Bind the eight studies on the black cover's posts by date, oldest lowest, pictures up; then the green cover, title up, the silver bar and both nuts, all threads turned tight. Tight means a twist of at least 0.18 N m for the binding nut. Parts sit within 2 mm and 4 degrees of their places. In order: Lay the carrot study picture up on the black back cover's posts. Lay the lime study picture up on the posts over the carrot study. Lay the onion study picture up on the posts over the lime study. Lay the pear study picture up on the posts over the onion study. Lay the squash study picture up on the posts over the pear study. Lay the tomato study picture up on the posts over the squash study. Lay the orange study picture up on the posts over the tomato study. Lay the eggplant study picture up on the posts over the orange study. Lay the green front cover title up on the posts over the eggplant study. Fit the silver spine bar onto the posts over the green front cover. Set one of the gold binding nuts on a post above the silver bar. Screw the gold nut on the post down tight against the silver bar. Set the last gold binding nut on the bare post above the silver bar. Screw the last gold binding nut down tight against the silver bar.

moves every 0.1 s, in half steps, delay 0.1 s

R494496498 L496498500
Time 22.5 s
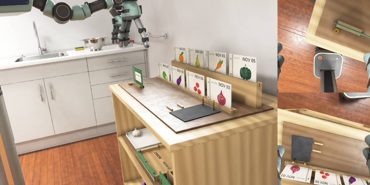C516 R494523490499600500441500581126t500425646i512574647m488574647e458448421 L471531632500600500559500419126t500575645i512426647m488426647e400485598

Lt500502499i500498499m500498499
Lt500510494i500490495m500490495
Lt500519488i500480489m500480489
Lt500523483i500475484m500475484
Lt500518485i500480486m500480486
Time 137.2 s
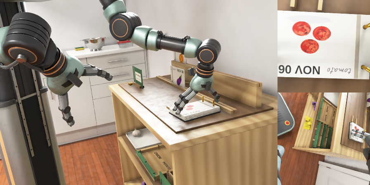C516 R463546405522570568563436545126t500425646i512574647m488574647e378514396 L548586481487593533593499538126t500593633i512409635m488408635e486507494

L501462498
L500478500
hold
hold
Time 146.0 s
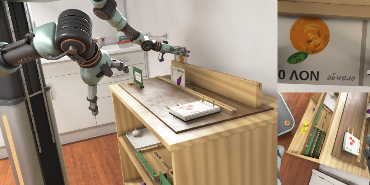C516 R475546421512570571556436553126t500425646i512574647m488574647e392514400 L559557637589535530468500595126t500588638i512412637m488410636e460484583

L496460498
L494452498
L490452493
L481458479501500498500
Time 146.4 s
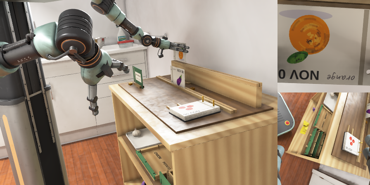C516 R475546421512570571556436553126t500425646i512574647m488574647e392514400 L558548636589535530468500595126t500588638i512412637m488410636e456473590

L469468465503500497500
L462474451506498496500
L467480423510496496500
L473488395514492497500
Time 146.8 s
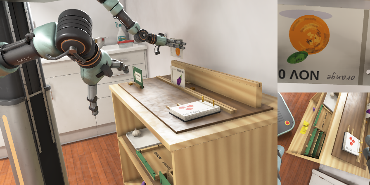C516 R475546421512570571556436553126t500425646i512574647m488574647e392514400 L552543626589531532467496594126t500588638i512412637m488410636e456460596

L476488377516488503500
L476482373519486512500
L472482375520486524500
L466486379521486537500
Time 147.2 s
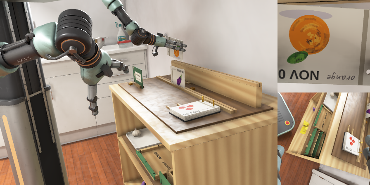C516 R475546421512570571556436553126t500425646i512574647m488574647e392514400 L547541600583533545459481589126t500588638i512412637m488410636e456458596

L465494398519488547500
L466506416518494555500
L470518431515500563500
L475526440513506566500
